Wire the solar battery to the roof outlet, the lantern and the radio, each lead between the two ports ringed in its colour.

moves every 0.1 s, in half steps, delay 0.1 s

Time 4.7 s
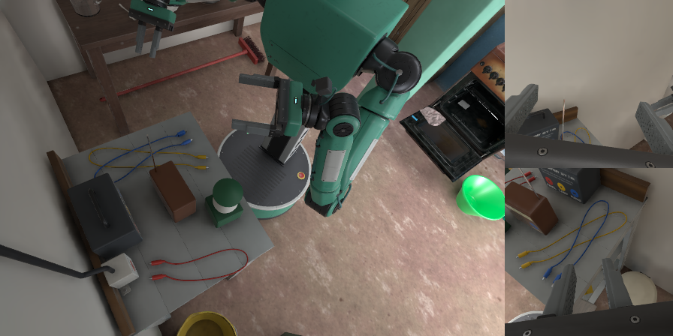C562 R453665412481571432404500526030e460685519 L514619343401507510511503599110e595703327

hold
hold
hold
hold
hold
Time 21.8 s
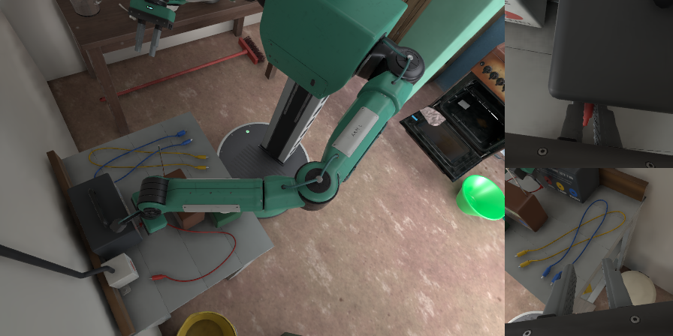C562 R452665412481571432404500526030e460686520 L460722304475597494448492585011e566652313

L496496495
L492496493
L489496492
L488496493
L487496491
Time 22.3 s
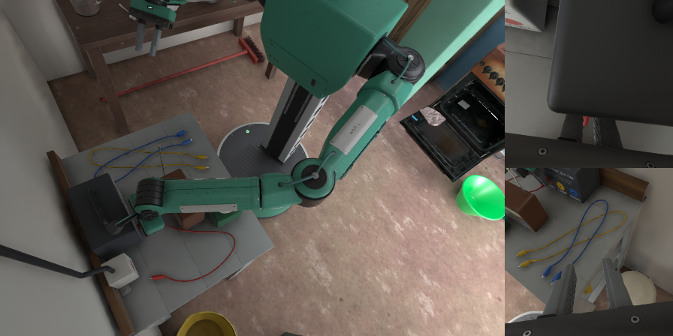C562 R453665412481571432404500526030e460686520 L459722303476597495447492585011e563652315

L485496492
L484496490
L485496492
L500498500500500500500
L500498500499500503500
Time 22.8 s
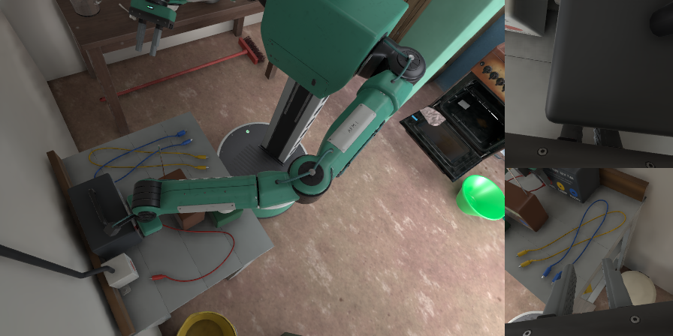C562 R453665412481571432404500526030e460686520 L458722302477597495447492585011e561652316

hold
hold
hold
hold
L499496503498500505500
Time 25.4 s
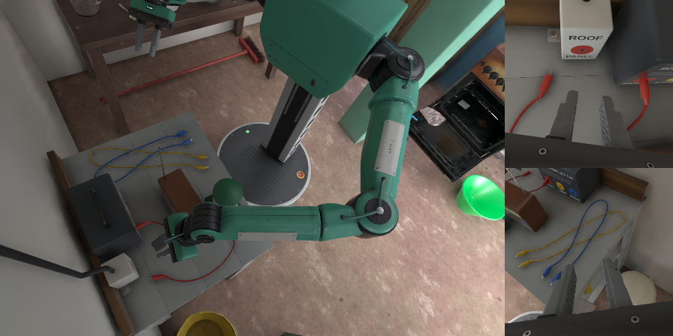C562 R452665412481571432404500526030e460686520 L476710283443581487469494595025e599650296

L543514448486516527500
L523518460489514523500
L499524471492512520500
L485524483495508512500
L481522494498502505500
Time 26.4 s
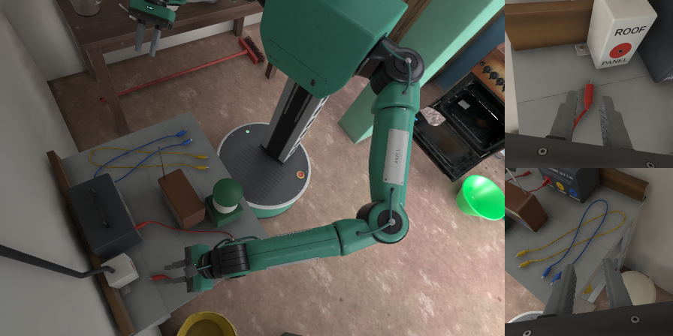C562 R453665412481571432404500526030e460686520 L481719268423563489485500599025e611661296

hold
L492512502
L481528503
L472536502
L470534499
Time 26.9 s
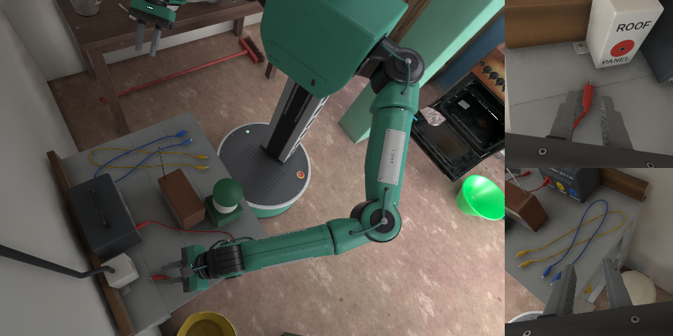C562 R453665412481571432404500526030e460686520 L478723269423563489485500599025e608663297

L478528500
L485518501
L494506501
L500500500
hold
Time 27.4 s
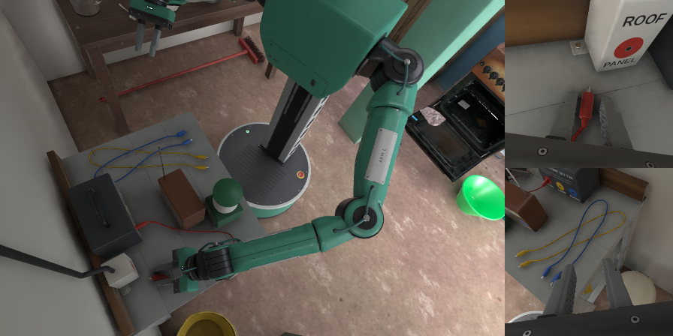C562 R452665412481571432404500526030e460686520 L472729268423563489485500599025e600668301

L503498501500502500475
L504498503
hold
hold
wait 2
L518484505502496499500e513484489
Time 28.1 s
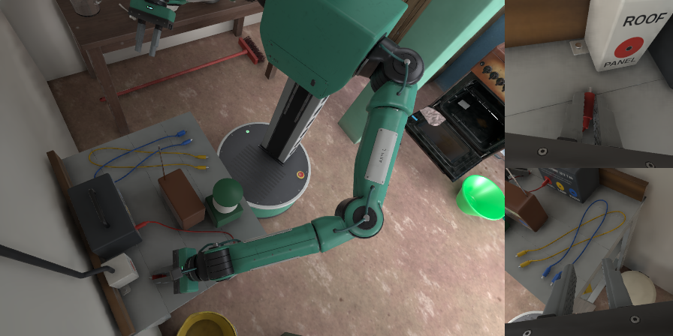C562 R452665412481571432404500526030e460686520 L473729268423563489486500599011e600668301

L529472508505494502500e530474483
L525464515512488505500e531478485
L515464526517480507500
L508456534519476506500
L505444538520476508500
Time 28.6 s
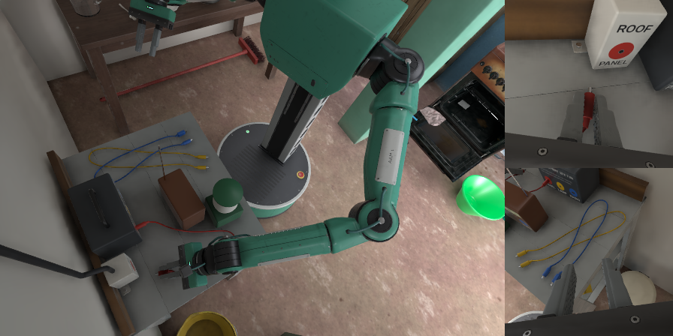C562 R453665412481571432404500526030e460686520 L477723271422561487476491597011e608663297

L504442536521474507500
L503446534521474507500
L502454526520476508500
L500462518517478507500
L489484505511486504500
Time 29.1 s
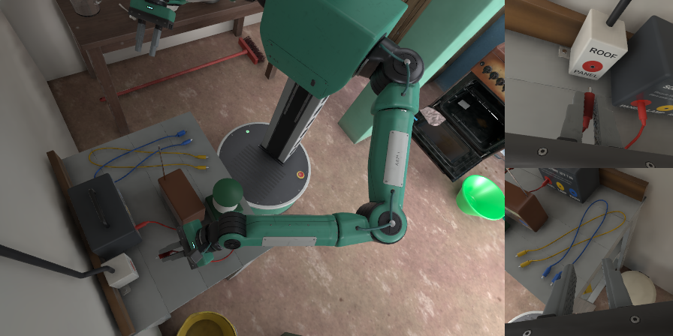C562 R453665412481571432404500526030e460686520 L478707281422559479455470584011e613666297

L481502494505494502500
L486506494
hold
hold
L504496500
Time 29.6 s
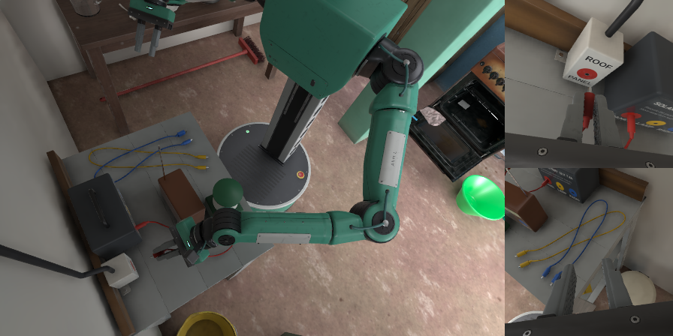C562 R452665412481571432404500526030e460686520 L474708280422559478451466580011e610667298

hold
hold
L488514497
L471530494502498499500
L457540494e444508517
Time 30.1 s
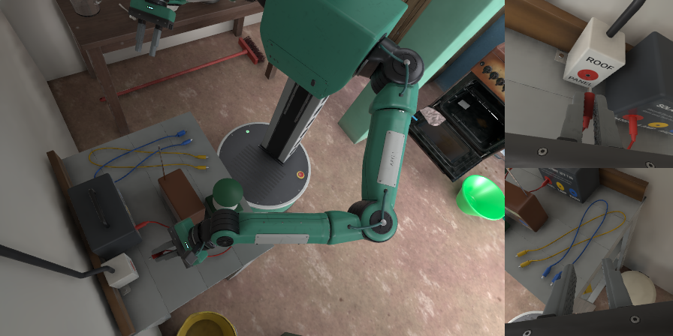C562 R453665412481571432404500526030e460686520 L471711279423559478451466580011e606669300

L456542492
L470536493499500498500
L486526494
L496512497
hold
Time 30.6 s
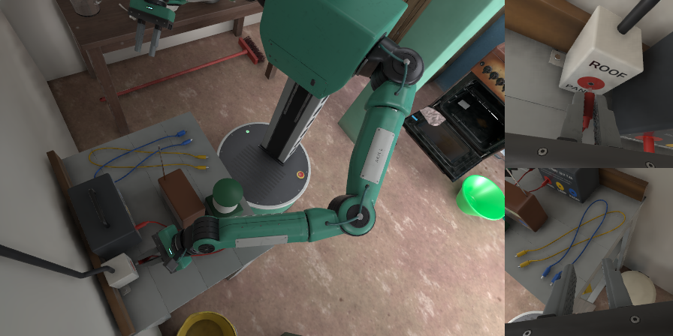C562 R452665412481571432404500526030e460686520 L463720277423560478450466580011e597670303

L503498501
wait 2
L498498501
L495498498
L494496496
L496496495501500502500
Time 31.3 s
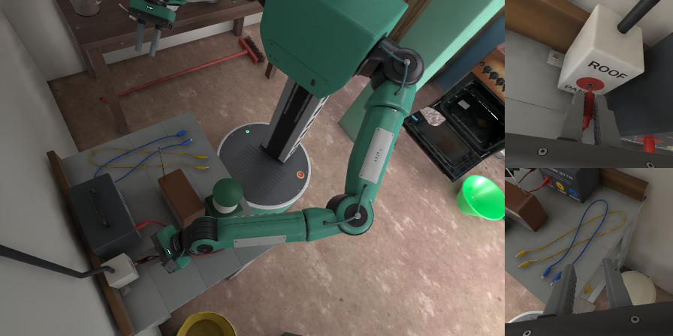C562 R452665412481571432404500526030e460686520 L462720277424560478450466580011e595670303

L496496495
L496498495
L493496495
L489496492
L488494490
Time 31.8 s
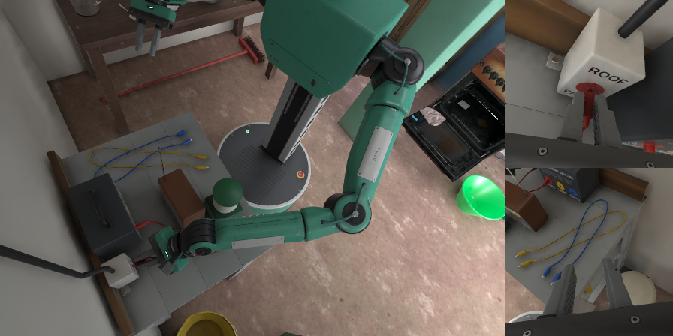C562 R453665412481571432404500526030e460686520 L461720276423561478450465579011e593670304

L489494492
L487494491
L486494489
L486494489
L486494489
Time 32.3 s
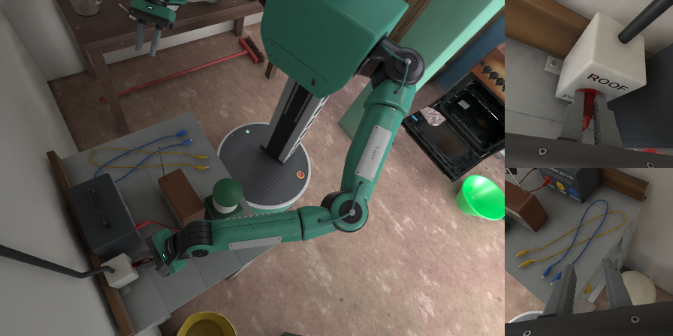C562 R453665412481571432404500526030e460686520 L459720276424561479450465579012e591669304

L502500499500500500500
L502496499499498503500
hold
hold
hold
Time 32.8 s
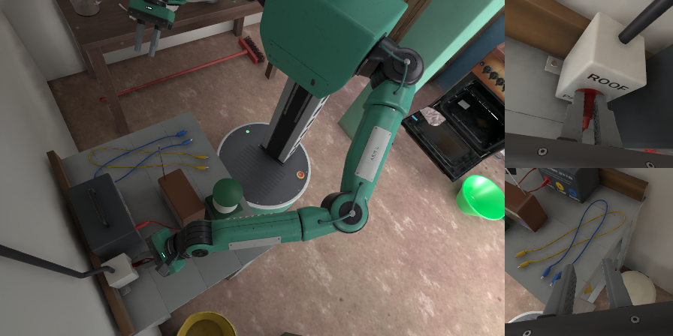C562 R452665412481571432404500526030e460686520 L459720276424561478450465579011e592670304

hold
L502494499497500504500
hold
L504494500
L505494502
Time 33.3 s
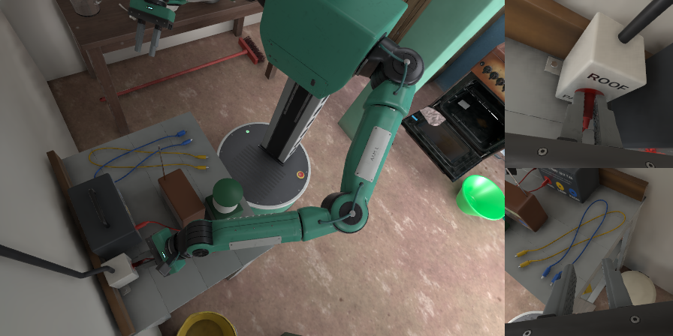C562 R452665412481571432404500526030e460686520 L459720276423560478450465579011e592670304

hold
L505494502500500500500
hold
hold
L503494501
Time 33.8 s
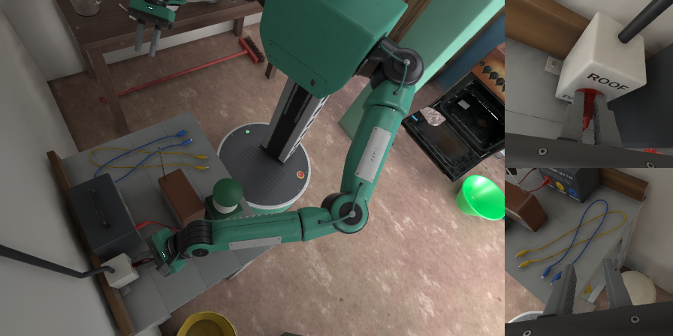C562 R452665412481571432404500526030e460686520 L459720276423560478450466579011e592670304

L502494499500500500513
hold
hold
hold
R504498498 L505498502
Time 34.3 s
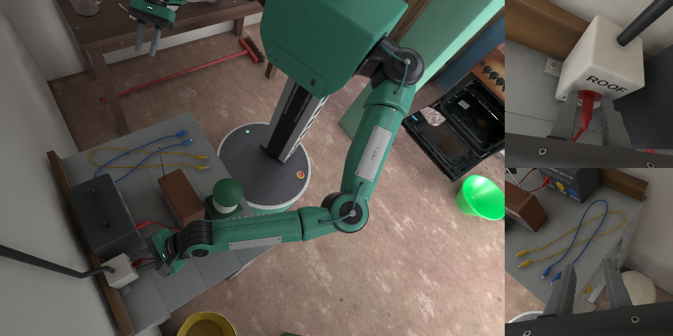C562 R452665412481571432404500526030e460686520 L459720275423560478450466579024e592669304

R502502490504492498500 L513486505
R504508480505484497500 L525474506
R508514471507478496500 L537464507
R514516464510472497500 L545460509
R519520462513470498500 L557458512499500498500
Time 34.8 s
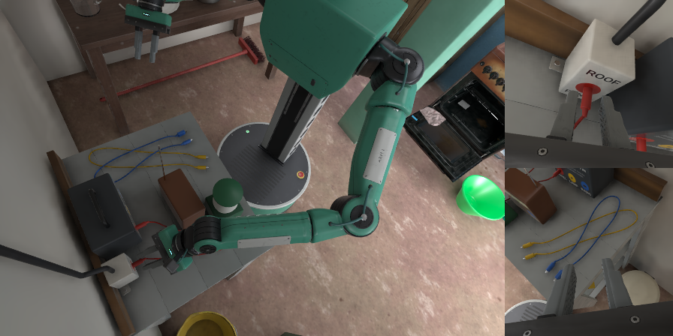C562 R453668407492574434401501513030e457683518 L465714277423560478450466579024e598668302

R523524460511468499500 L567460514497502495500
R529524459510466502500 L580460514497504495500e571472476
R533526459511466504500 L590458516496504493500e581468478
R538528459511466504500 L596462518496504493500e582472485
R538528459508466503503 L594464519496504495500e584472490
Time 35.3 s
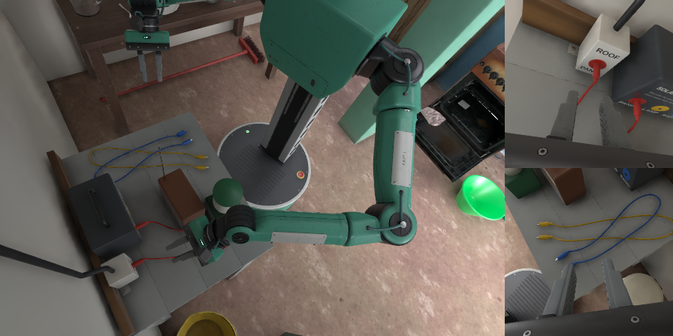C562 R460675395511581443402500481030e449680506 L486703281426563477450471581024e617663296

R538530459506466504500 L594466519496504495500
R538530459507466505500 L592468520496506495503
R536530460507466505500 L593470521496506495500
R536528460507466505500 L593470521497504495500
R537528462507466505500 L595470520497504495500
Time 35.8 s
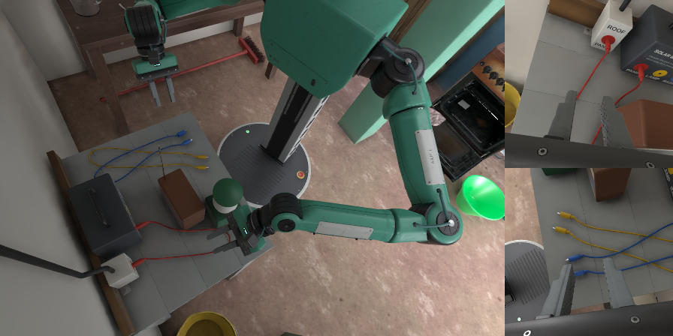C562 R470684383525586456413499450033e446685488 L512694286428565477452477585027e642655295

R539530461507466505500e504520427 L597468521496504495500e588462517
R537532462507466505500 L598470523496504495500
R537532462507468505503 L596470522496504495500
R535530463507468505500e502500437 L591472522495506494500
R533532464507466505500e494484443 L588472521493506495503
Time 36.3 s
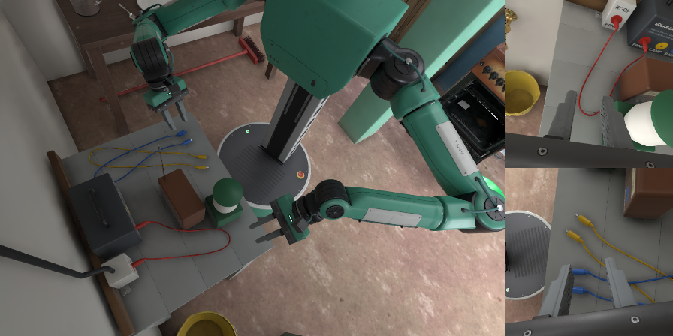C562 R481694372532590472435500424036e447689469 L538686292430567476454483587027e667646301

R534536465505466506500e498484445 L584472521494504496500
R534538465504466507500 L582472522496504495500
R532544466504468507500 L584472526492504493500
R532550469502470508500 L588472530492504493500
R526554476500478504500 L583476533492504493500
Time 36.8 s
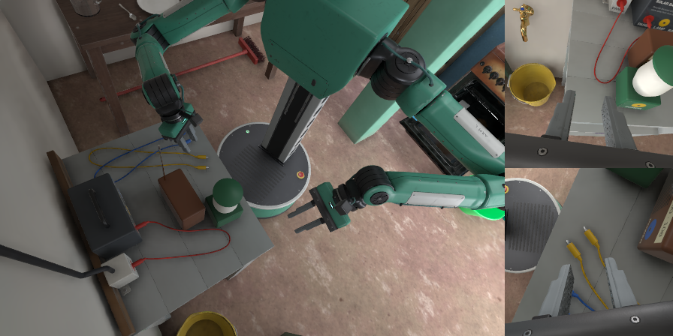C562 R490705361533594488462501407036e448688453 L562678298433569474457491590030e689636315

R519552484499488503500 L577478534490502494500
R513546494498494501500 L556482528490500494500
R510534497 L537488520
R504518500 L516494510
R500504500 L504498505499500498500
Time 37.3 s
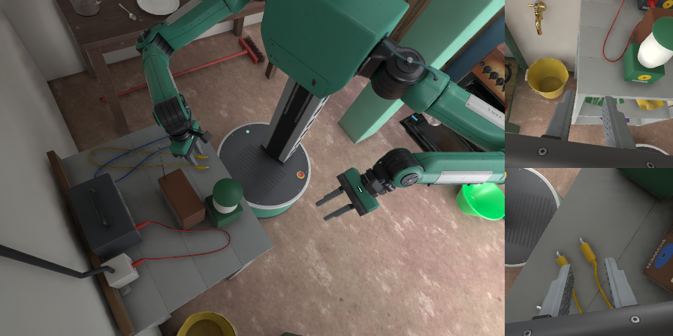C562 R495718358533594490471500404036e452692449 L578674305436570470458500591030e705629331

hold
hold
hold
hold
R498498505
L498498505
